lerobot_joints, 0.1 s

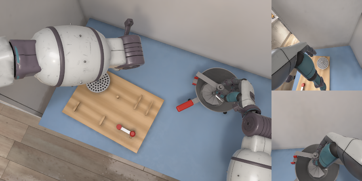R joints 94 58 -57 76 90 -48 29, 916 -413 168, 10 58 -81, 99 -17 0, 10, tips 22 37 153, 23 79 155, 9 55 79. L joints 165 -1 -144 84 134 -82 172, 768 23 289, 25 -7 -97, 46 -87 18, 119, tips 21 14 152, 30 -130 154, 6 -130 154. Torso joints 376. Base. Camera 504 -221 1156, 24 12 -96, 45 -89 0
{"right_j1.pos": 93.9, "right_j2.pos": 57.9, "right_j3.pos": -56.7, "right_j4.pos": 75.6, "right_j5.pos": 89.7, "right_j6.pos": -47.8, "right_j7.pos": 29.1, "right_grip.pos": 8, "right_thumb_x.pos": 22.1, "right_thumb_y.pos": 36.9, "right_thumb_z.pos": 152.9, "right_index_x.pos": 23.3, "right_index_y.pos": 78.6, "right_index_z.pos": 154.6, "right_middle_x.pos": 9.0, "right_middle_y.pos": 55.5, "right_middle_z.pos": 78.8, "left_j1.pos": 164.9, "left_j2.pos": -0.8, "left_j3.pos": -144.0, "left_j4.pos": 84.3, "left_j5.pos": 133.7, "left_j6.pos": -82.1, "left_j7.pos": 171.8, "left_grip.pos": 100, "left_thumb_x.pos": 21.4, "left_thumb_y.pos": 13.5, "left_thumb_z.pos": 151.9, "left_index_x.pos": 29.9, "left_index_y.pos": -129.6, "left_index_z.pos": 153.6, "left_middle_x.pos": 5.8, "left_middle_y.pos": -130.1, "left_middle_z.pos": 154.5, "t1.pos": 375.6, "forward.pos": 0.0, "left.pos": 0.0, "turn_left.pos": 0.0}

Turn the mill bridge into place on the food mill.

{"right_j1.pos": 95.2, "right_j2.pos": 55.4, "right_j3.pos": -55.8, "right_j4.pos": 69.3, "right_j5.pos": 98.8, "right_j6.pos": -52.9, "right_j7.pos": 14.0, "right_grip.pos": 0, "right_thumb_x.pos": 23.0, "right_thumb_y.pos": 51.0, "right_thumb_z.pos": 148.8, "right_index_x.pos": 25.2, "right_index_y.pos": 64.1, "right_index_z.pos": 149.9, "right_middle_x.pos": 8.9, "right_middle_y.pos": 54.7, "right_middle_z.pos": 79.3, "left_j1.pos": 164.9, "left_j2.pos": -0.7, "left_j3.pos": -144.0, "left_j4.pos": 84.4, "left_j5.pos": 133.8, "left_j6.pos": -82.1, "left_j7.pos": 171.7, "left_grip.pos": 100, "left_thumb_x.pos": 21.4, "left_thumb_y.pos": 13.5, "left_thumb_z.pos": 151.9, "left_index_x.pos": 29.9, "left_index_y.pos": -129.6, "left_index_z.pos": 153.6, "left_middle_x.pos": 5.8, "left_middle_y.pos": -130.1, "left_middle_z.pos": 154.5, "t1.pos": 375.3, "forward.pos": 0.0, "left.pos": 0.1, "turn_left.pos": 0.0}
